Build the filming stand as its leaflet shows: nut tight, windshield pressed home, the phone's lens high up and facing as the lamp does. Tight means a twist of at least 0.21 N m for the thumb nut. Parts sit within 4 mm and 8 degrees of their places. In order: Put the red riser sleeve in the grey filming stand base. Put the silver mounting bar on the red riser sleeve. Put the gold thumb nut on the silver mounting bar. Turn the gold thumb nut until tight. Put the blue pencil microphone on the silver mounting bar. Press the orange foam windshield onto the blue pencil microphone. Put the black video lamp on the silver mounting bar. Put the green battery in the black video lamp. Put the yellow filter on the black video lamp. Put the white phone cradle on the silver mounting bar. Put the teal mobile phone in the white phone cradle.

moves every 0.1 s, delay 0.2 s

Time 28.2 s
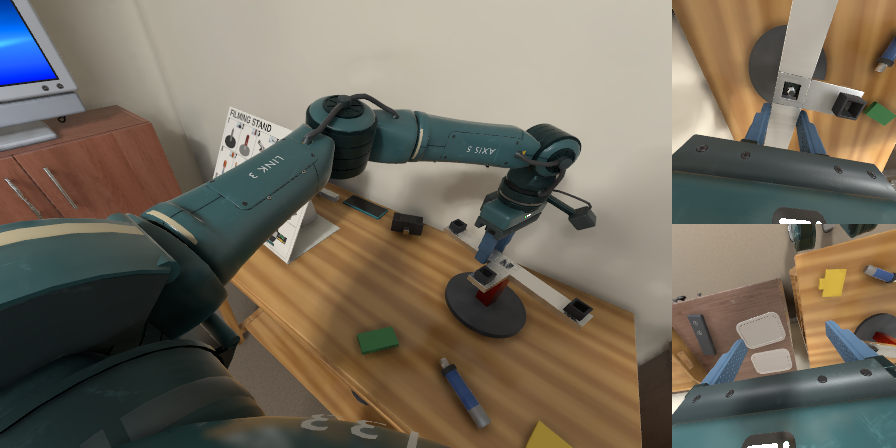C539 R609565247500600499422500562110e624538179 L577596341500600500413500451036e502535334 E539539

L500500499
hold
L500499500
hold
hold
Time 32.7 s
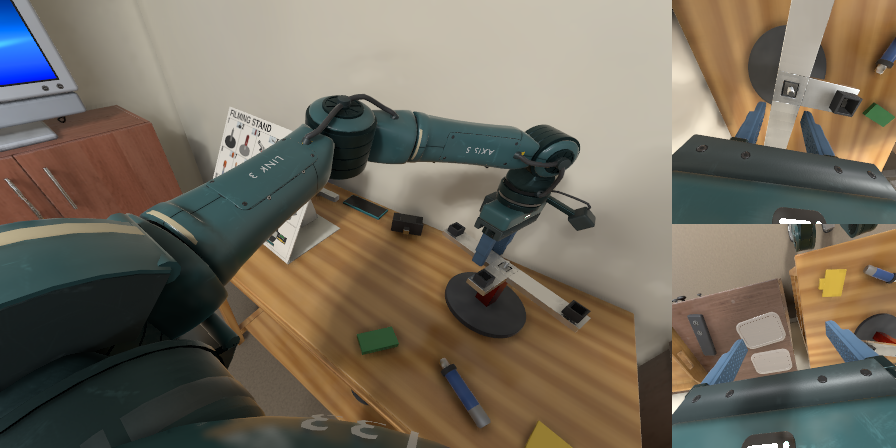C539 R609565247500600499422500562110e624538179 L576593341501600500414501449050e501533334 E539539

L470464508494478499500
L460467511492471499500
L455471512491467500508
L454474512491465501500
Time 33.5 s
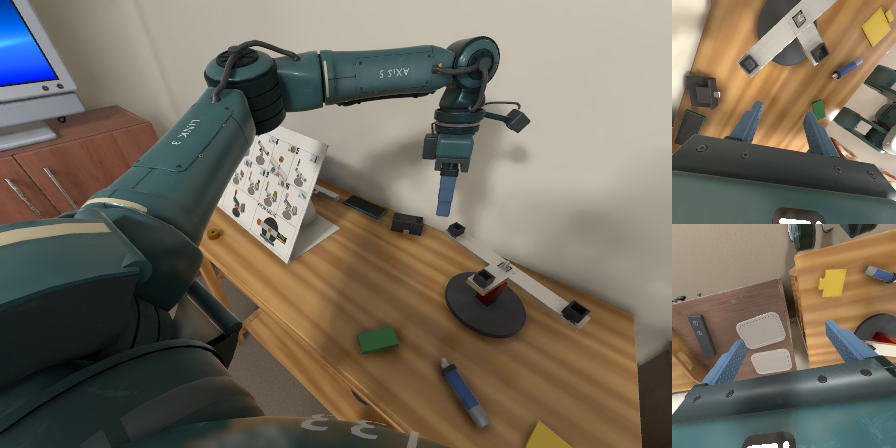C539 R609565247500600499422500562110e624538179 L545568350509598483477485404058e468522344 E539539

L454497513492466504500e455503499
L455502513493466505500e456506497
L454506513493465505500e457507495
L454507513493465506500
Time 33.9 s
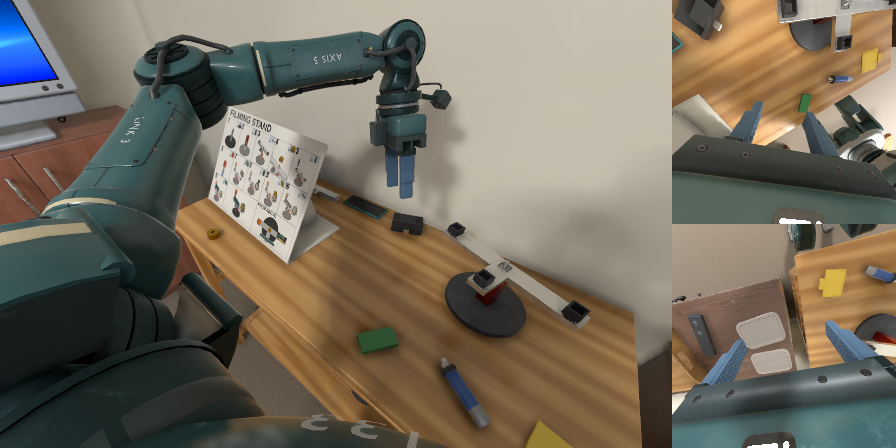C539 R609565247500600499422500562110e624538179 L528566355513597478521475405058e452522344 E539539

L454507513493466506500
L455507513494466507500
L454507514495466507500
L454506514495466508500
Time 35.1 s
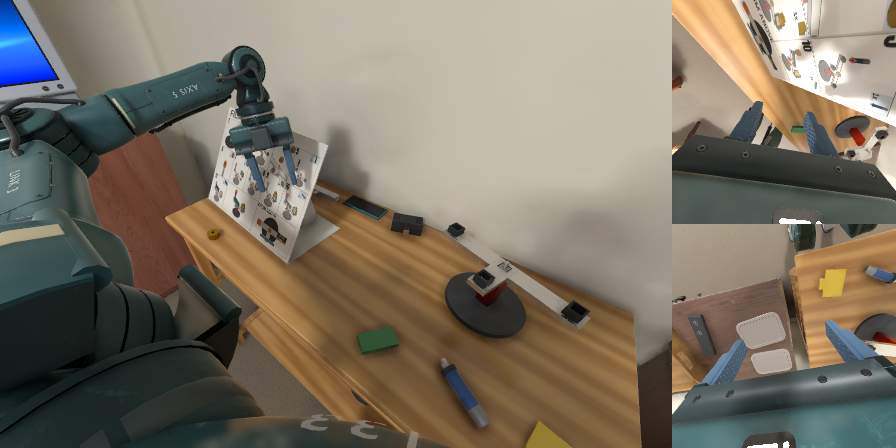C539 R609565247500600499422500562110e624538179 L466575374519597482594487531058e408538327 E539539

L451526515500466509500
L451532516500466509500
L450537516501467509500
L450540515502467510500e490511487
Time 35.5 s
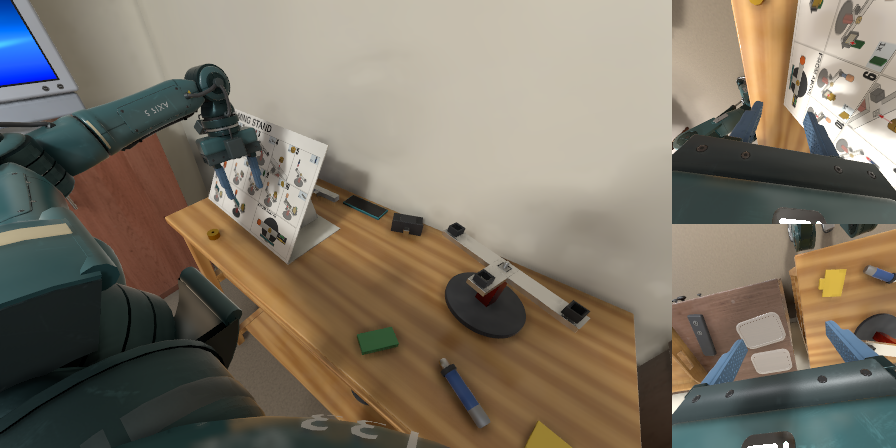C539 R609565247500600499422500562110e624538179 L448584379515598489572497569058e403541322 E539539

L451541514503468509500e493510490
L453541514504470509500e496506493
L461534512504475507500e498503497
L473524508503482505500e500502499
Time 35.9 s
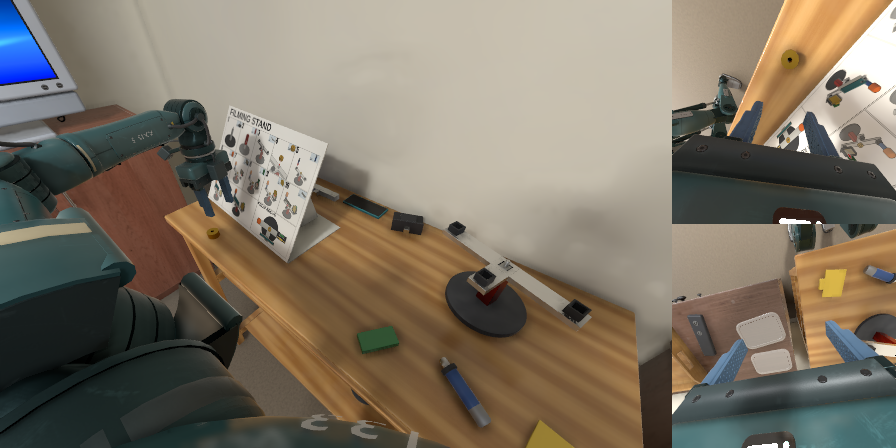C539 R609564247500600499422500562110e624538179 L427600386506600496532502595058e399545318 E539539

L485514505502490503500
hold
L499501501
hold
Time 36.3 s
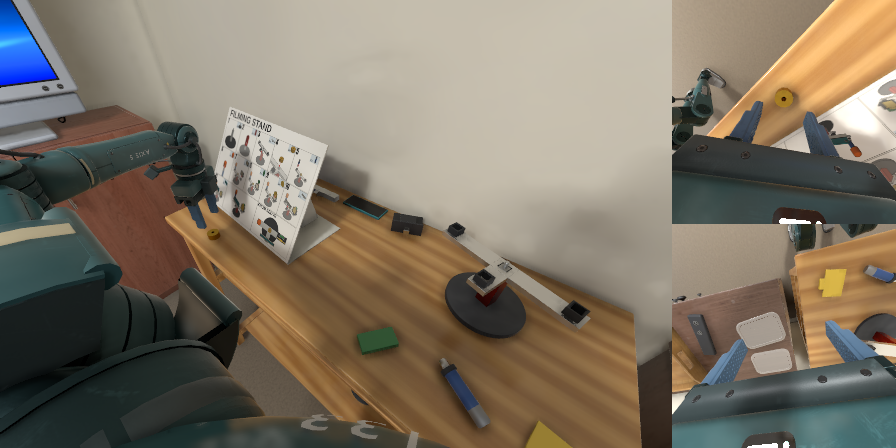C539 R609565247500600499422500562110e624538179 L416610389500600500509500600058e398546317 E539539

L500500500500500500500
L500503500
L500507499
L501514499
L501523499
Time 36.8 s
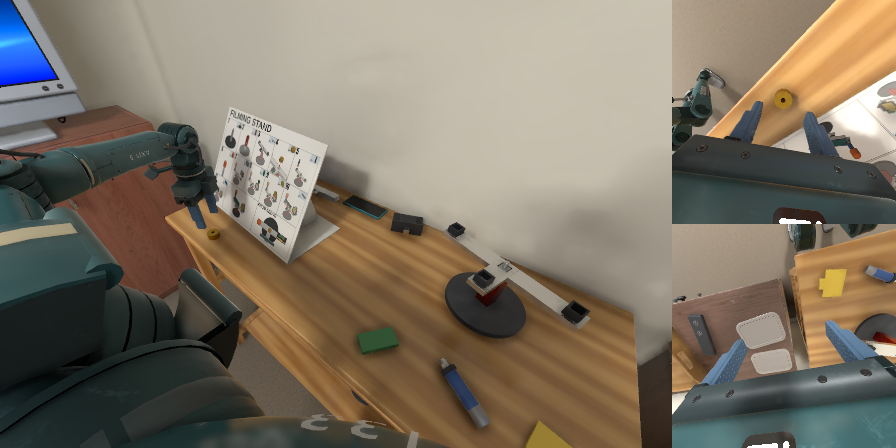C539 R609565247500600499422500562110e624538179 L416611389500600500509500600058e398546317 E539539

L500526499500500500490
L499524499
L500517500
L500511500
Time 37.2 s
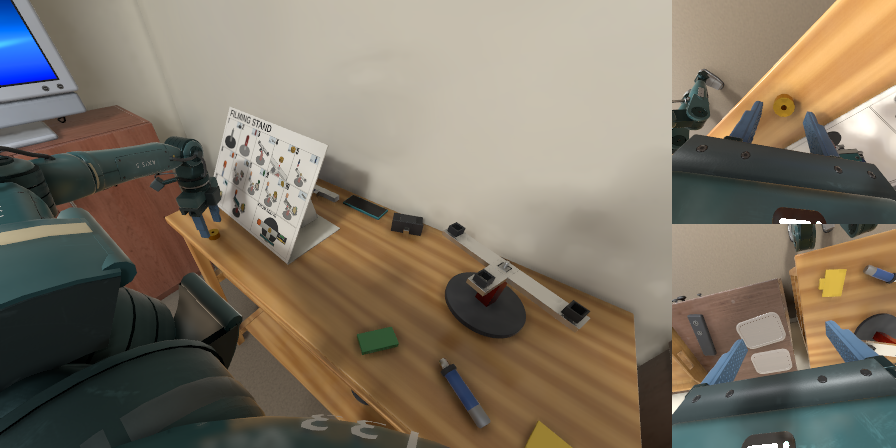C539 R609565247500600499422500562110e624538179 L417619389500600500509500600055e399546318 E539539

L500506500
hold
hold
L500499500500500500460
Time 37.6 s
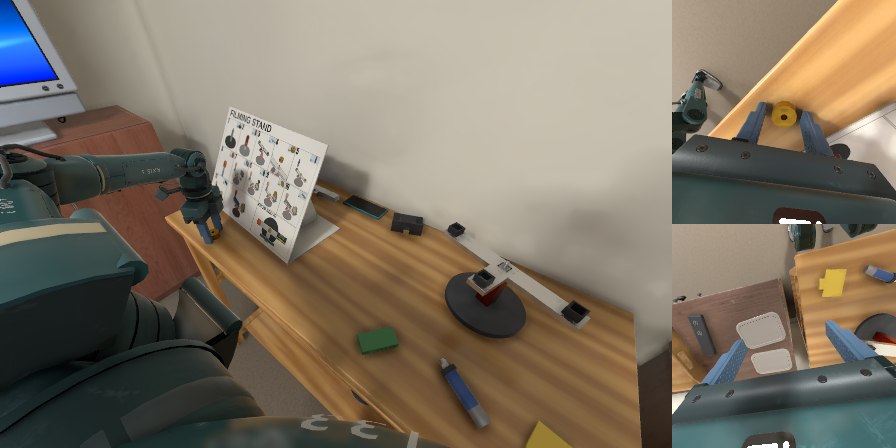C539 R609565247500600499422500562110e624538179 L417624389500600500509500600048e400545319 E539539

L500499500500500500460
L500500500500500500460
L500500500500499500463
hold
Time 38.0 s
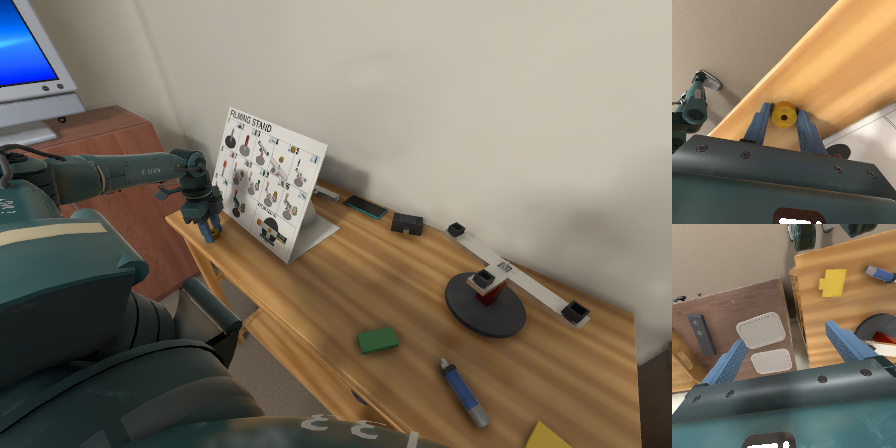C539 R609565247500600499422500562110e624538179 L417624389500600500509500600033e400545319 E539539

L500500500500500500500
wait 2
R496504502500504501500 L500496500
R491508505500510503500 L501491500
R482515510501518506500 L502479499
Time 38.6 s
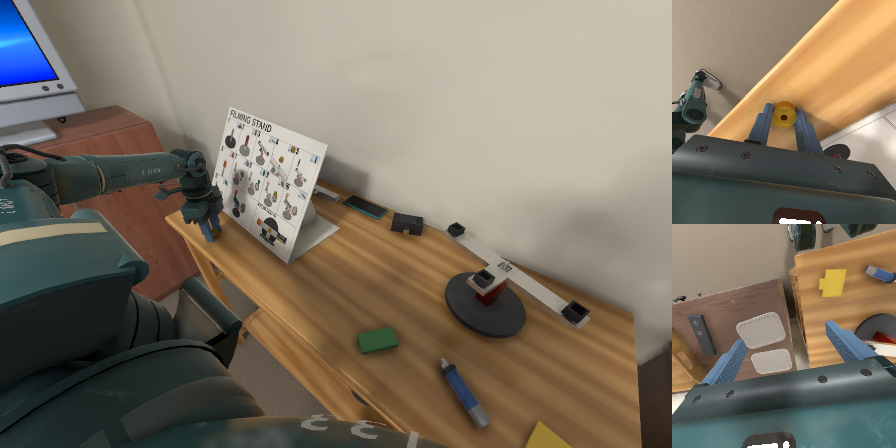C539 R609565247500600499422500563110e624538179 L417624389500600500509500600031e400545319 E539539

R475521515502525508460 L506469497500501500500
R471525517502530509460 L516465489500502500500
R470526518502532510460 L528466480500504500500
R469526519502533510460 L538470472500505500500
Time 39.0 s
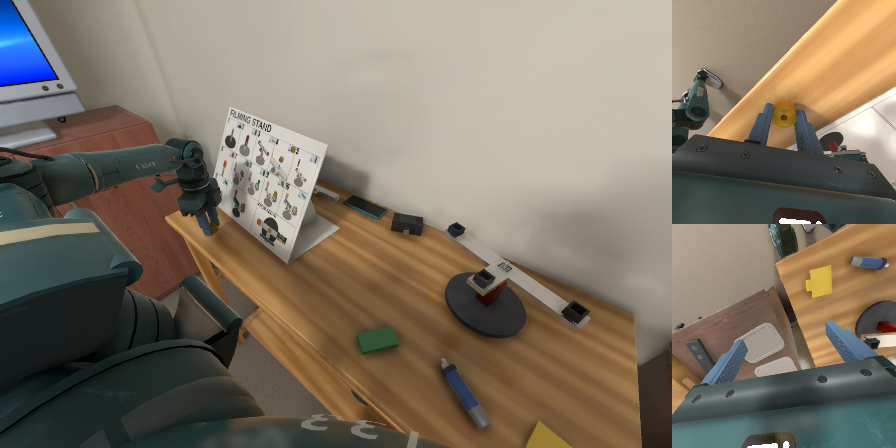C539 R601572252491600502444493583102e625541182 L419614387500600500510500600031e397547316 E539539

R469526520502533510460e502506506 L545474467500506500500
R470526520502533510468 L549477466499506500500
R470526520502533511500 L551478466499506500500
R470526519502533511500 L553481466499507500500
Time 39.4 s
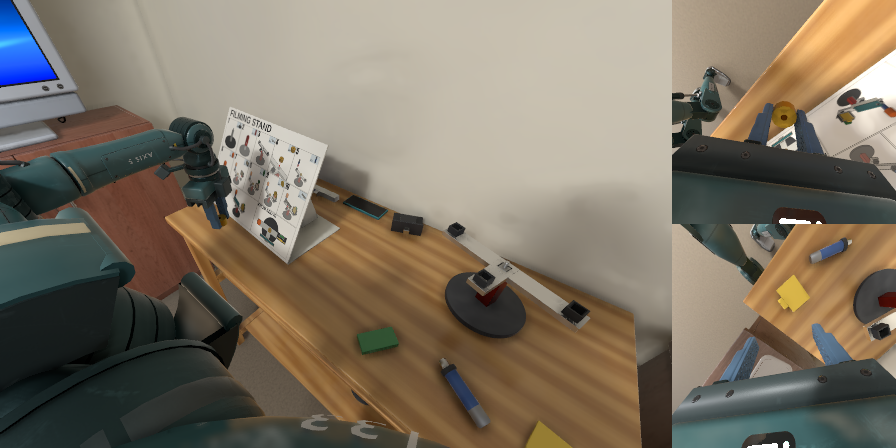C539 R589582259481598510484487598071e625543185 L432603377500600501516499599031e395548312 E539539

R471525520503532510500 L554484467499507500500
R471525520503532510500 L556486469499507499500
R471526520502533510500 L557488471499507499500
R471526520502533510500 L558490473499507500500
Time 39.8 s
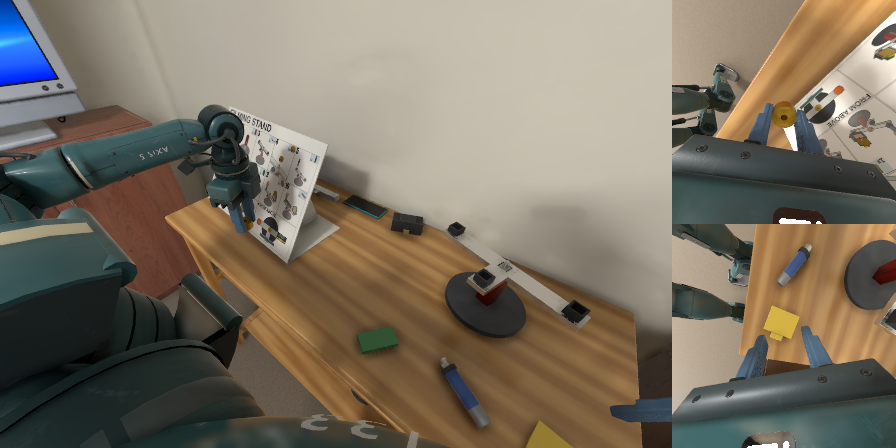C539 R577593267475594523533486593048e626548189 L454595363499600501525499597031e397546315 E539539

R472525520502533510500 L559490474499506500500
R473525519502531510500 L560490476499506499500e541477533
R476523518503529509500 L561490479499506499500
R482517513502522507500 L561489482500507499500
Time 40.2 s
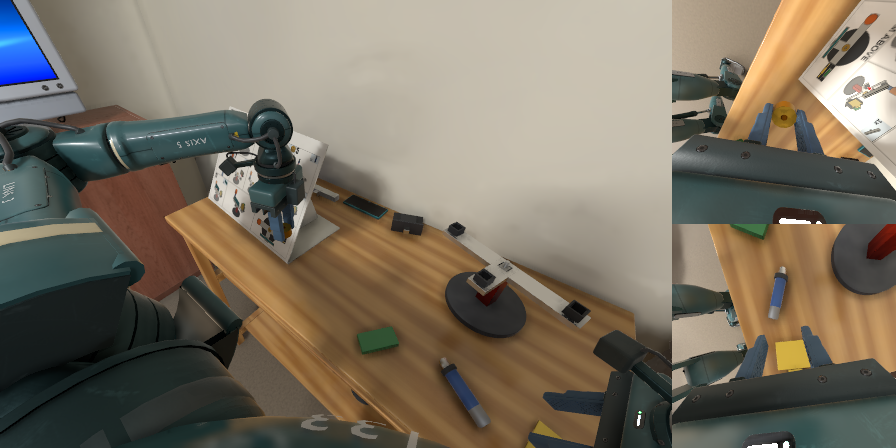C539 R564604276476590537574492567048e625557197 L478590352499600500535500594031e408540327 E539539

R489510508501515504500 L562490483500507500500
R495505504501507502500 L563490485500506500500
L563490487499506499500e562481515
R500500500500500500500 L563491489500506499500
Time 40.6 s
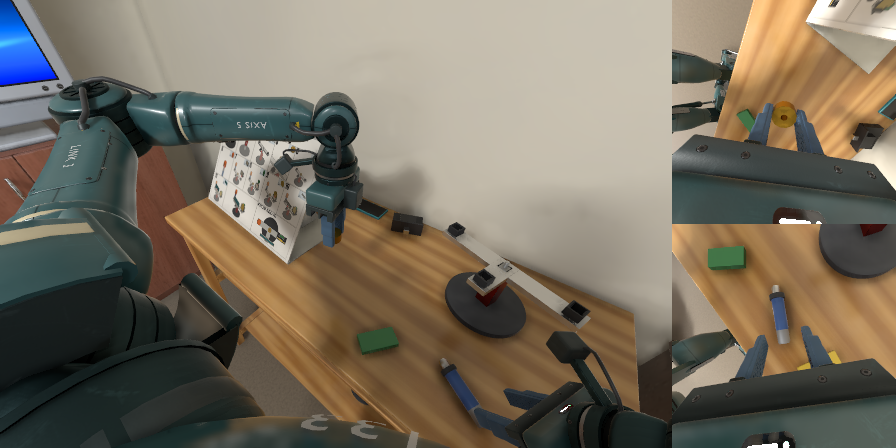C539 R557611282481587546592499539048e622567205 L504585343499600500544500590031e429530340 E539539

L563493491500506499500
L564496492500506499500
L564498493500505499500
L565499494500505499500
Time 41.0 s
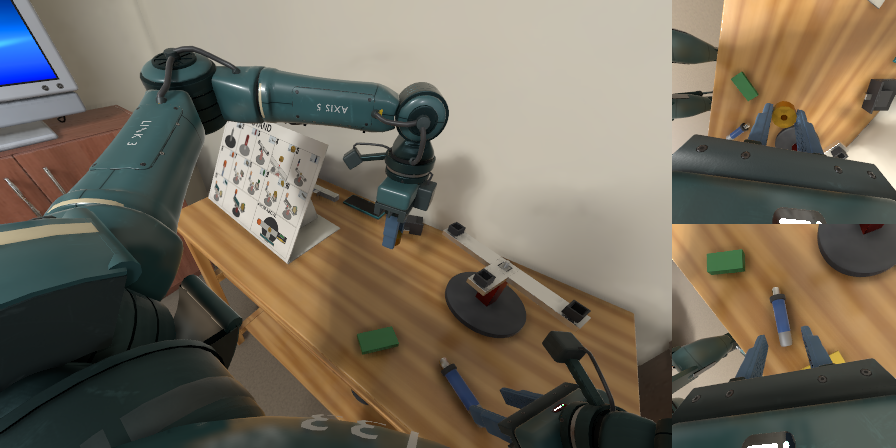C539 R556612282482587546593500538048e622568206 L534581338499600500552501585031e463523344 E539539

L565501495500506499500
L564503496501506499500
L561505497501505499500
L550509498501504499500
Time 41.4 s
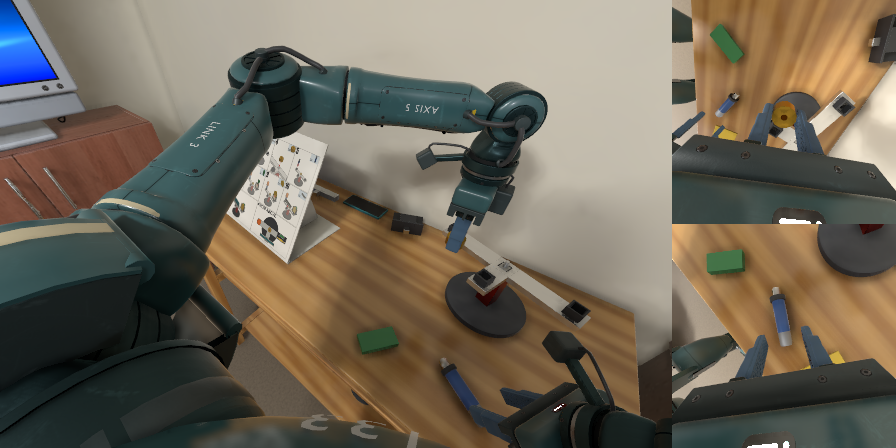C539 R556612282482587546593500538048e622568206 L561581335499600499559501581031e490525338 E539539

L536513499500503499500
R500500500 L519514501
L507512502501501500500
hold
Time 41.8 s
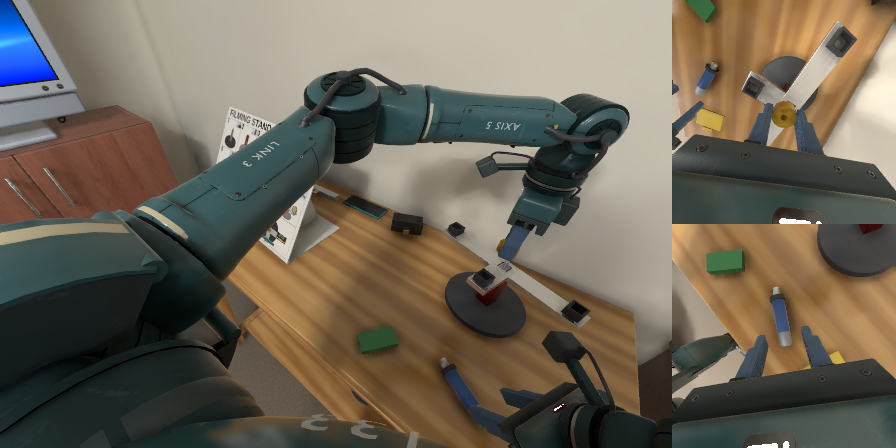C539 R556612282482587546593500538048e622568206 L580585333499600499563501577031e506530330 E539539

hold
hold
L500500501
hold
L501502500
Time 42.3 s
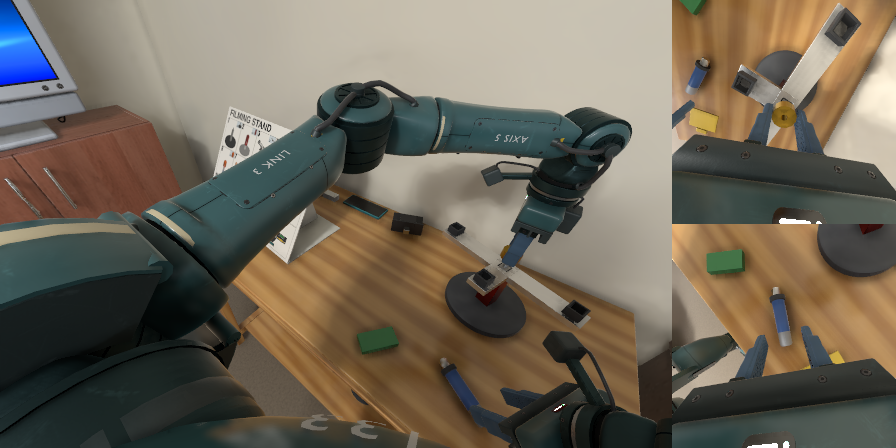C539 R556612282481587546593500538048e622568206 L581588334499600500564500577031e506530330 E539539

L501505500500500499500
L501508500
L501510501
L501508500
L500506500
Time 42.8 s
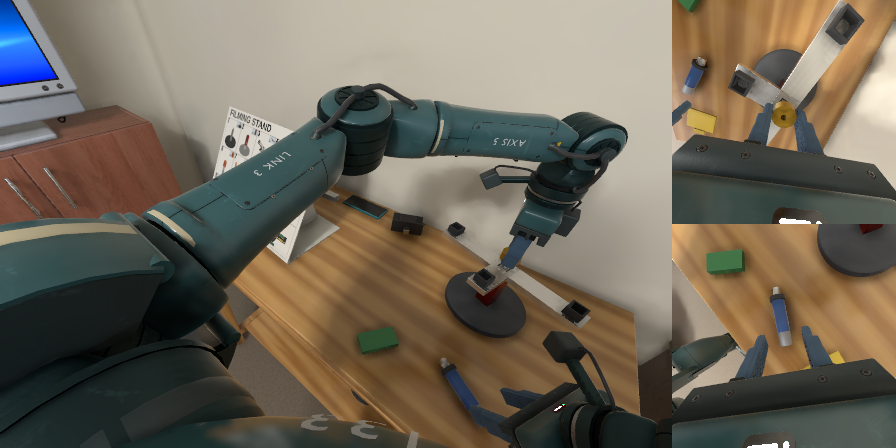C539 R556612282481587546593500538048e622568206 L581590334500600500564500577031e506532330 E539539

hold
L500501501
hold
hold
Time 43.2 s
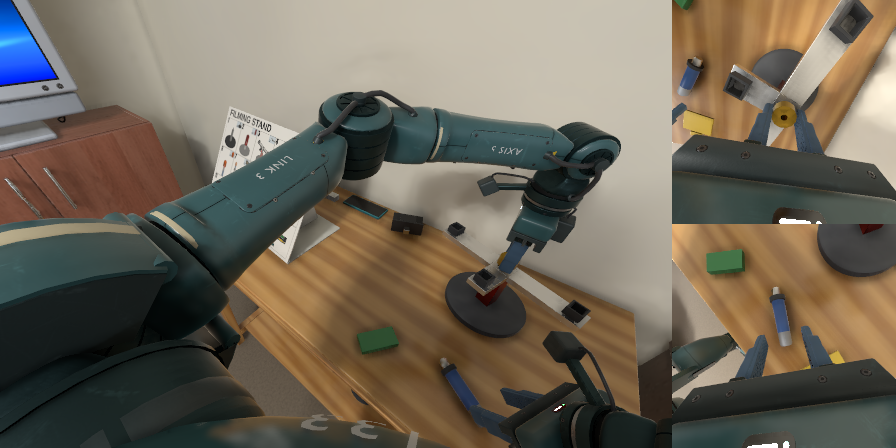C539 R556612282481587546593500538048e622568206 L581592334500600500564500577031e506533330 E539539

L500501500
L500502500
L500503500
L500503501
hold
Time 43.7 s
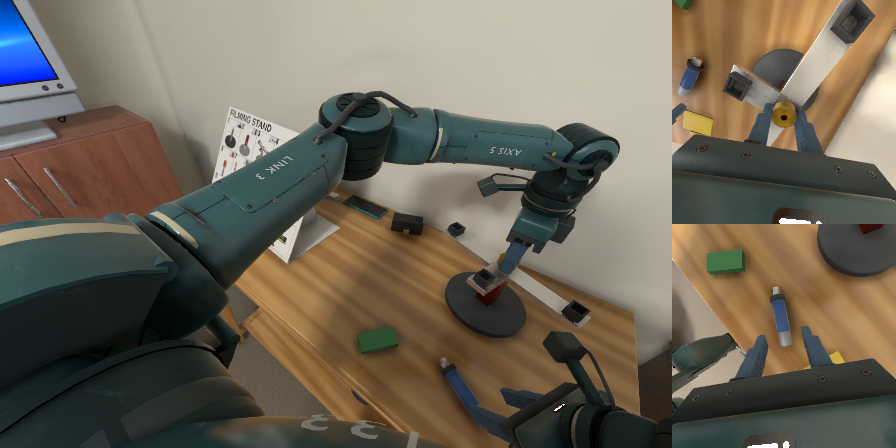C539 R556612282481587546593500538048e622568206 L581593334500600500564500577031e506533330 E539539

hold
L501502501500522499500
L501502501500545499500
L501502501500556499500
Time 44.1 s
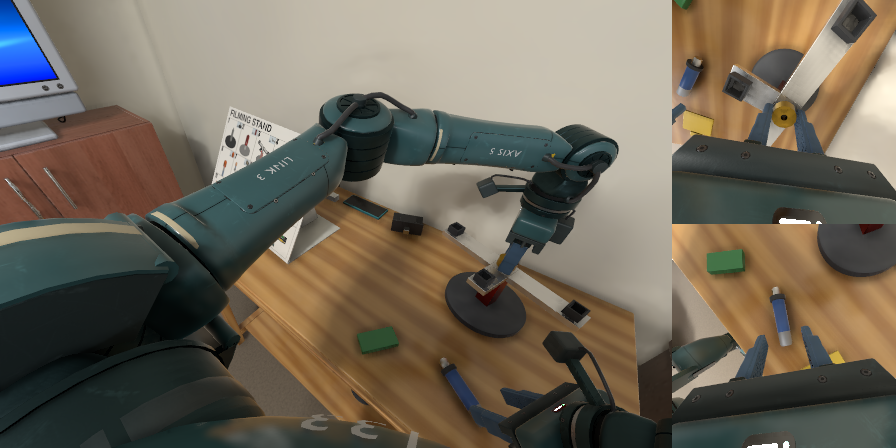C539 R556612282482587546593500538048e622568206 L581593334500600500572500570031e506533331 E539539

L501502501500556499500
L501502501500556499500
L501502501499557499500
L501502501499557499500
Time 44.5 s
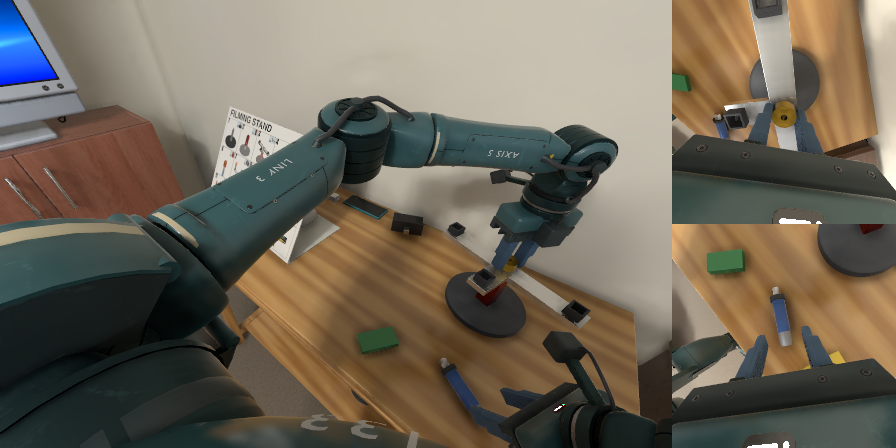C539 R556612282482587546593500538048e622568206 L581593334500600500600500497031e506535331 E539539

L501502501499557499500
L501502501499557499500
L502502501499556499500
L502502501499556499500
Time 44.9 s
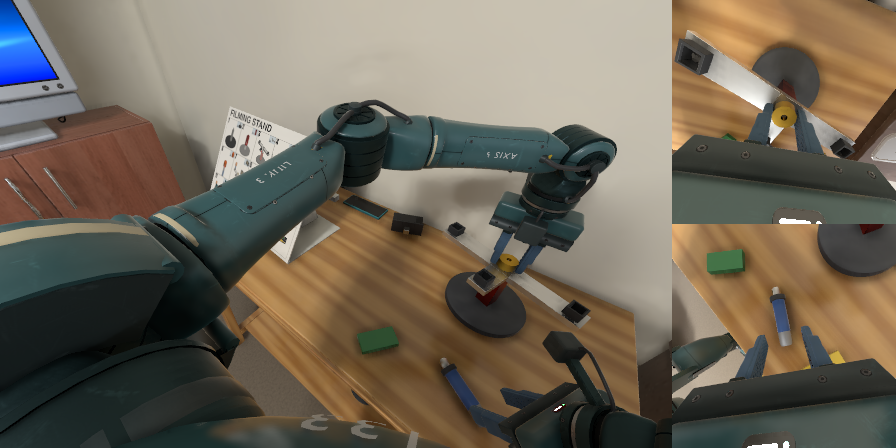C539 R556612282482587546593500538048e622568206 L581593334500600500573500432031e506536331 E539539

L502502500499557499500
L502501500499557499500
L502501500499557499500
L502501500498556499500
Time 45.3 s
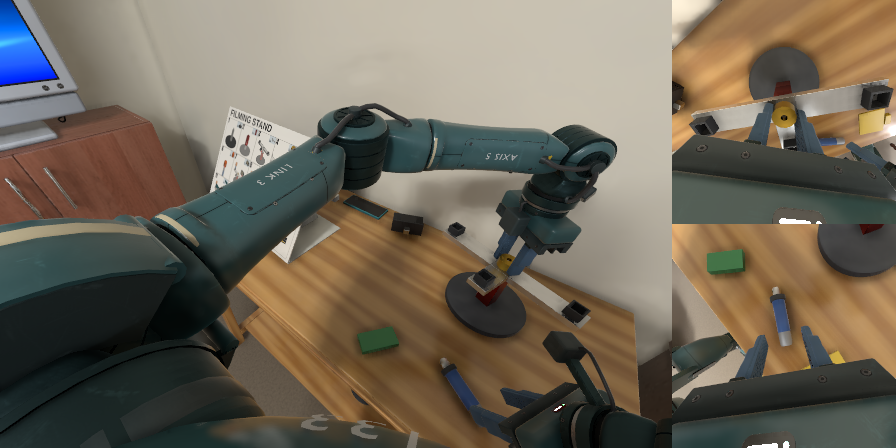C539 R556612282482587546593500538048e622568206 L581593334500600500501500400031e506537331 E539539

L502501500498556499500
L502501500498557500500
L502501500499557500500
L501501500499557500500
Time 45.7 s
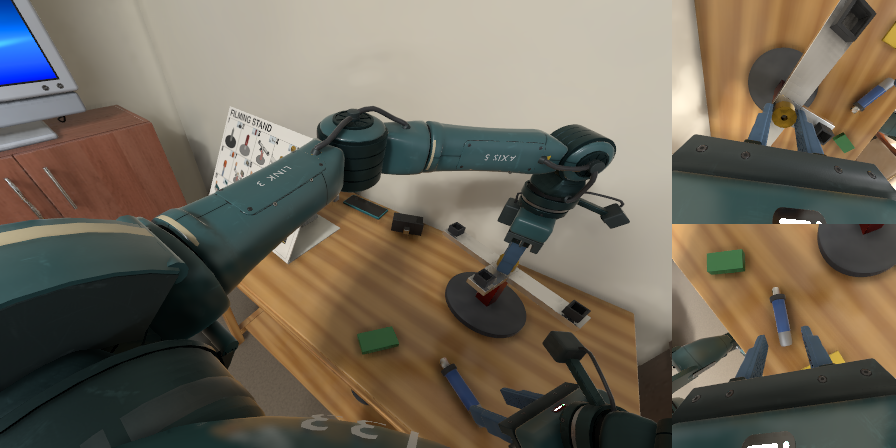C539 R556612282482587546593500538048e622568206 L581593334500600499421499438031e506538331 E539539

L501501500499557500500
L501501500499557500500
L501501500499556500500
L501501500499556499500
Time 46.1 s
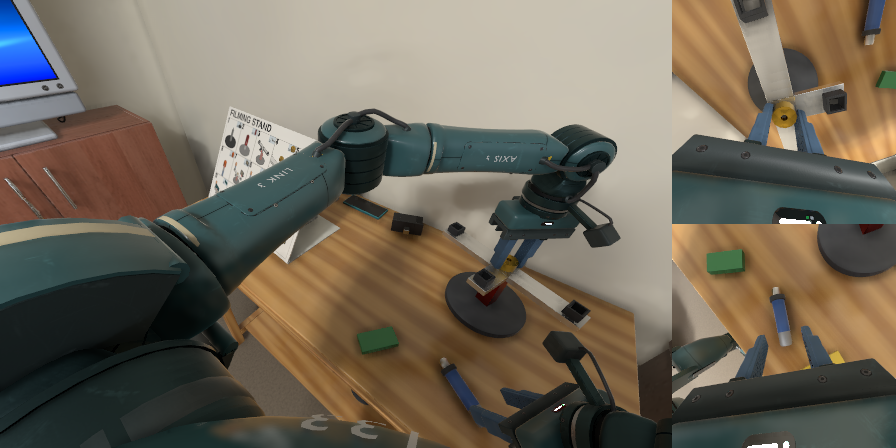C539 R556612282482587546593500538048e622568206 L581593334499600500400499505031e506539331 E539539

L501501500500557499500
L501501500500557499500
L501501500499552500500
L501501500500533500500
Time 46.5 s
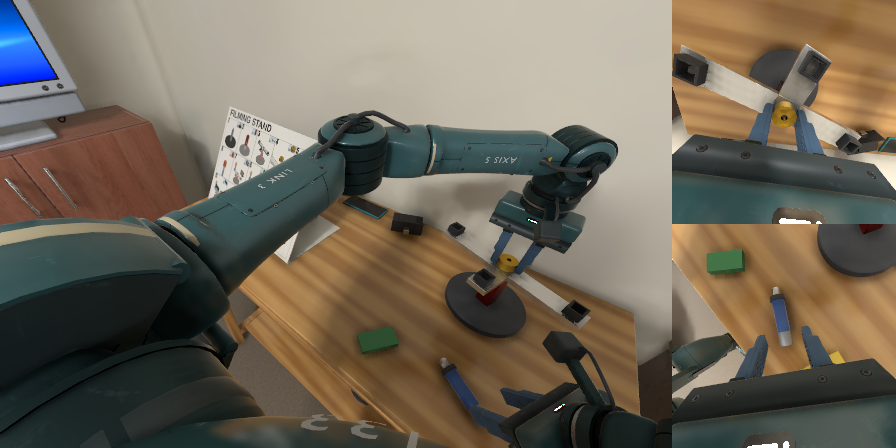C539 R556612282482587546593500538048e622568206 L581593334500600500444500583031e506539331 E539539

L501500500500513500500
hold
hold
L500501500500499500514
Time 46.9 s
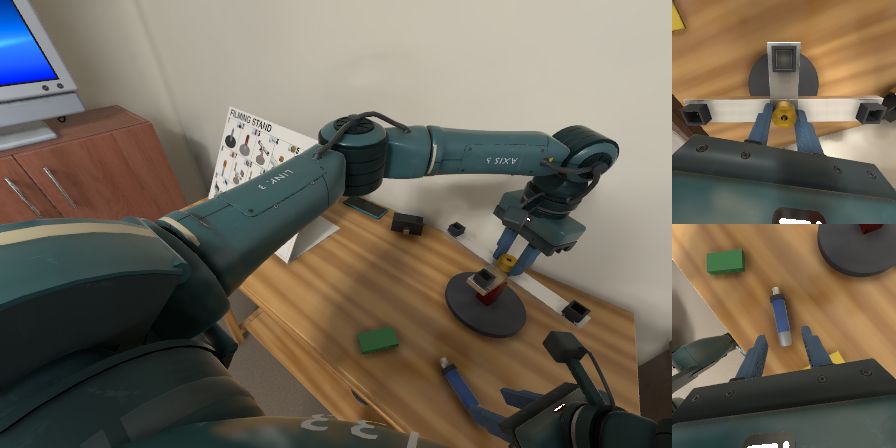C539 R556612282482587546593500538048e622568206 L581593334499600500471499596031e507539331 E539539

L500501500500499500512
hold
hold
L500500500500496500500
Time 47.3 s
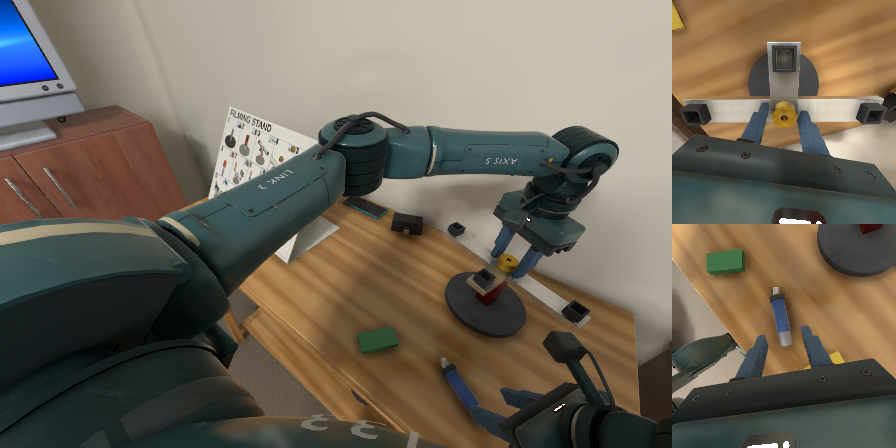C539 R556612282481587546593500538048e622568206 L581594334499600500470499595043e506540331 E539539

L500499500500478499500
L500498500501458498500
L500498500501447499500e498495501
L500500500501445500500
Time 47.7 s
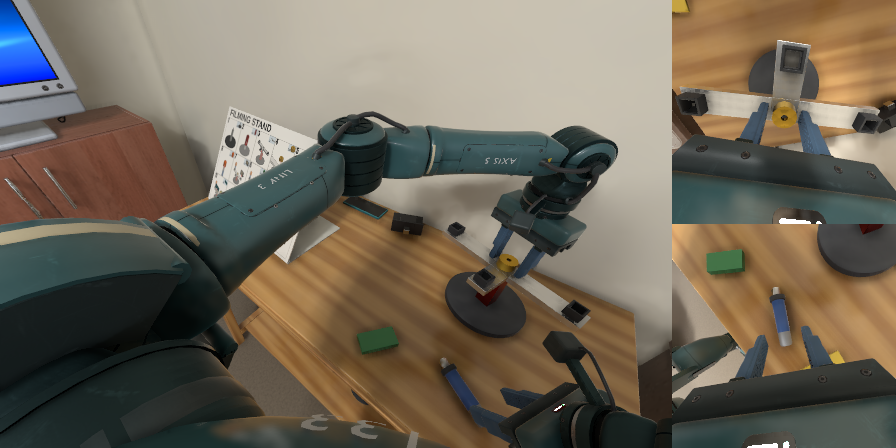C539 R556612282481587546593500538048e622568206 L581593334501600501442500582043e506539332 E539539

L501500500500445500500
L500500500500445500500
L500500500500445500500
L500500500501445500500
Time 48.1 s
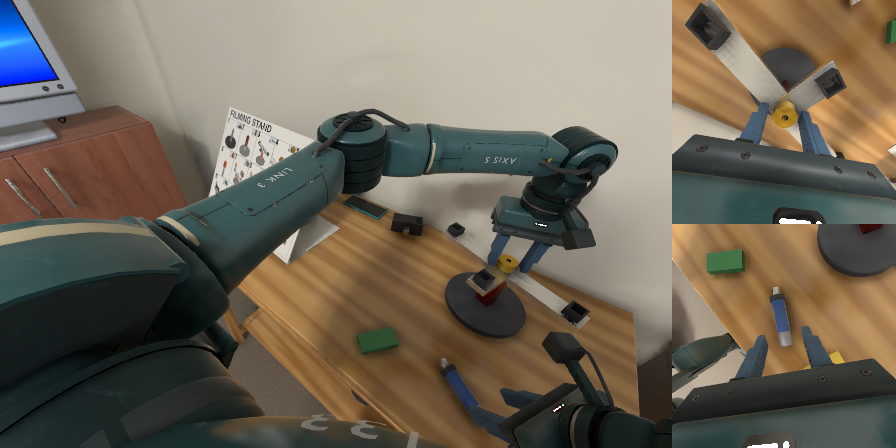C539 R556612282481587546593500538048e622568206 L581594334500600501401500515043e506539331 E539539

L500500500501445500500
L500500500500445500500
L500500500500445500500
L500500500500445501500
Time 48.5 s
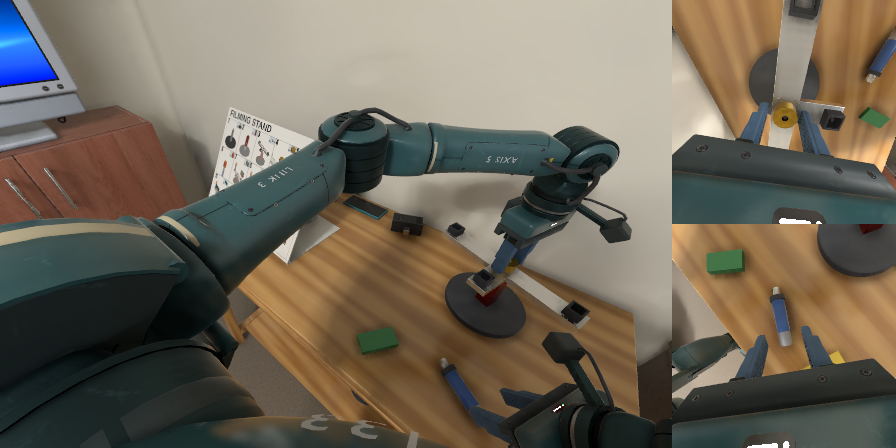C539 R556612282481587546593500538048e622568206 L581594334500600501421500439043e506538331 E539539

L500500500500445501500
L500500500501445500500
L500500500501445500500e499495500
L499500500501445500500
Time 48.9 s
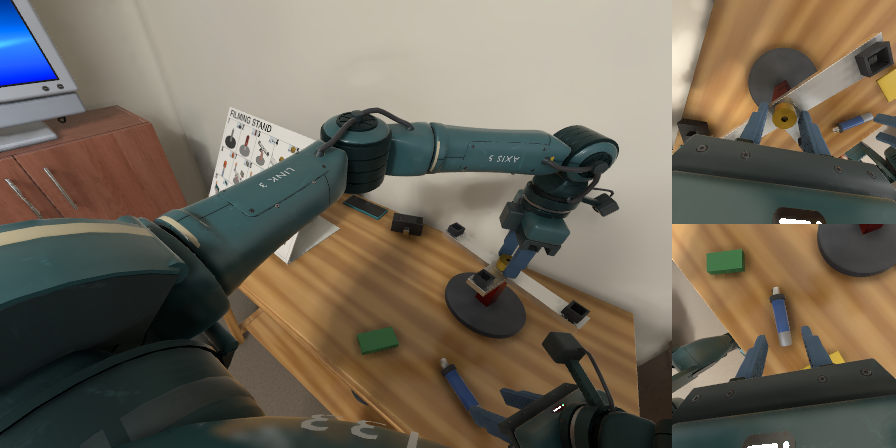C539 R556612282481587546593500538048e622568206 L581594334499600499489499401043e507538331 E539539

L500500500500445500500
L500500500500445500500
L500500500500445501500
L500500500501445501500
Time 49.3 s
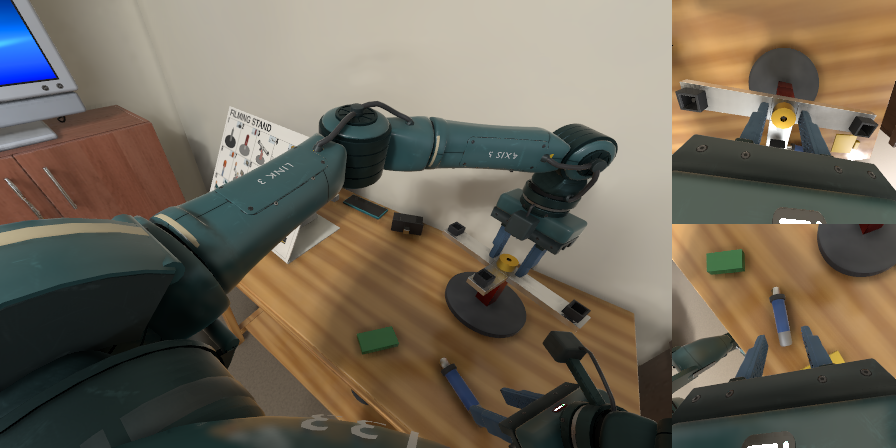C539 R556612282481587546593500538048e622568206 L581593334500600499564499423043e506536331 E539539

L500500500501445500500
L500500500501445500500
L500500500500445500500
L500500499500445500500
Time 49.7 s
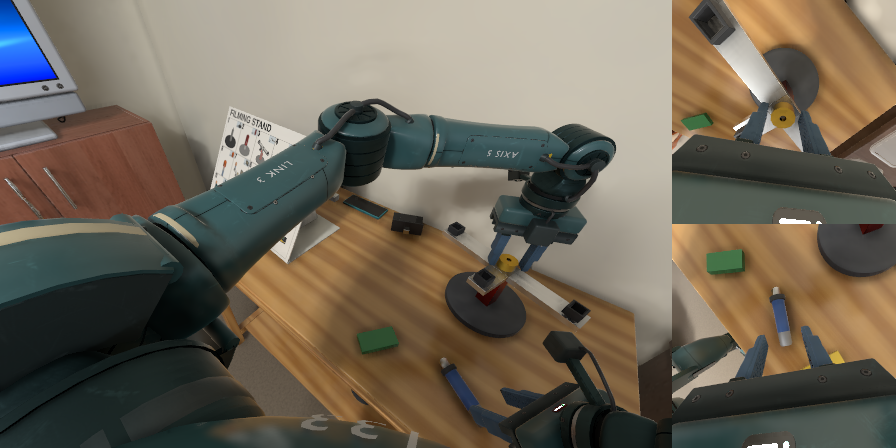C539 R556612282481587546593500538048e622568206 L581593334501600499600499492043e506535331 E539539

L500500500500445501500
L500500500500444501500
L500500500501444500500
L500500500501449500460
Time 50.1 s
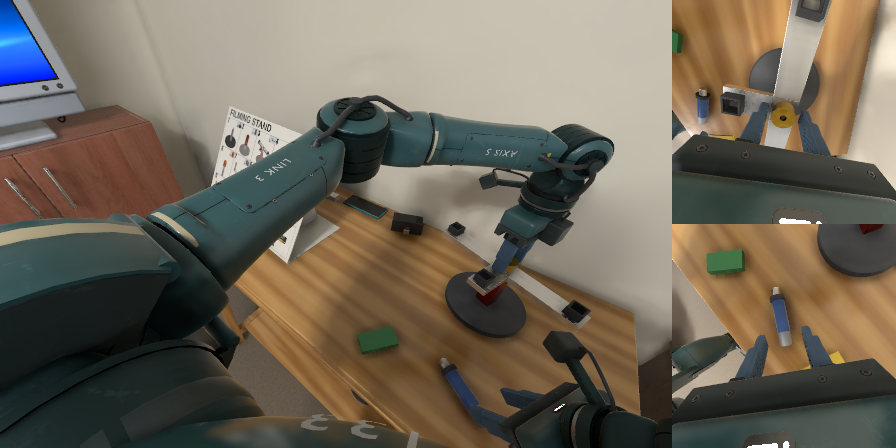C539 R556612282481587546593500538048e622568206 L581593334501600499574500567043e506534331 E539539

L500500500500468500460
L500500499500487500460
L500500500500498500467
L500500500500504500500
